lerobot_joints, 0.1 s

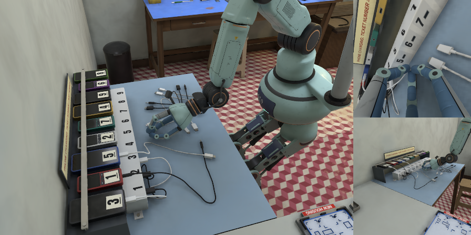R joints -23 36 117 -156 49 -9, 584 184 32, 90 6 -44, -44 1 -90, 2, tips 0 -14 146, 7 2 146, -6 3 146. Torso joints 203. Base. Camera 659 833 672, -18 -73 -66, -97 24 0
{"j1.pos": -22.7, "j2.pos": 36.0, "j3.pos": 117.4, "j4.pos": -155.5, "j5.pos": 49.4, "j6.pos": -9.4, "grip.pos": 2, "thumb_x.pos": 0.0, "thumb_y.pos": -13.7, "thumb_z.pos": 146.2, "index_x.pos": 6.6, "index_y.pos": 2.3, "index_z.pos": 145.5, "middle_x.pos": -6.1, "middle_y.pos": 2.6, "middle_z.pos": 145.6, "t1.pos": 203.3, "forward.pos": 0.0, "left.pos": 0.0, "turn_left.pos": 0.0}

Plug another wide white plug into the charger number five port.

{"j1.pos": -22.7, "j2.pos": 36.0, "j3.pos": 117.4, "j4.pos": -155.5, "j5.pos": 49.4, "j6.pos": -9.4, "grip.pos": 0, "thumb_x.pos": 0.0, "thumb_y.pos": -15.8, "thumb_z.pos": 146.5, "index_x.pos": 1.3, "index_y.pos": 0.6, "index_z.pos": 141.8, "middle_x.pos": -1.1, "middle_y.pos": 0.6, "middle_z.pos": 141.6, "t1.pos": 203.3, "forward.pos": 0.1, "left.pos": 0.0, "turn_left.pos": 0.0}
